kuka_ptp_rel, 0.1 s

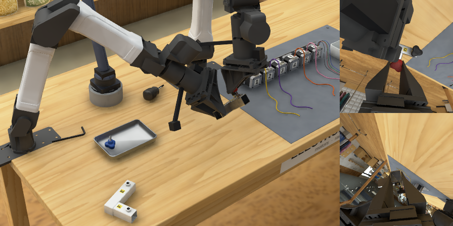R joints 60 19 108 -1 91 -59, 352 134 95, 41 70 -59, -69 -18 -70, 25. L joints 19 1 95 68 93 38, 343 181 155, 27 -4 -96, -30 94 -12, 27. Camera 1216 -700 986, -63 49 -60, 60 80 2

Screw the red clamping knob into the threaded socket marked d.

R: GRIP(14.6)
L: PTP_REL {A1 1.40, A2 1.60, A3 -1.80, A4 1.63, A5 2.04, A6 -2.35}
L: GRIP(40.4)
